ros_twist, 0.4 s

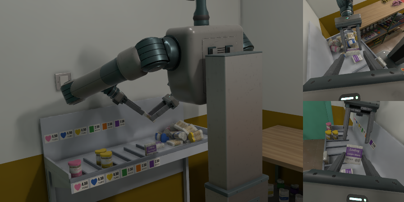R 583 -97 176, 31 78 -55, 94 -35 3, 66. L 603 -39 219, -26 -72 -65, -93 37 -4, 78. Base. Camera -991 999 630, 80 -56 -19, -58 -81 -5

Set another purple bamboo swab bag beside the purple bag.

right_twist: {linear: {x: 0.000, y: 0.000, z: 0.000}, angular: {x: 0.00, y: 0.00, z: 0.00}}
right_gripper: {position: 0.063}
left_twist: {linear: {x: -0.015, y: -0.043, z: -0.039}, angular: {x: 0.00, y: -0.01, z: 0.00}}
left_gripper: {position: 0.078}
cmd_vel: {linear: {x: 0.000, y: 0.000}, angular: {z: 0.000}}
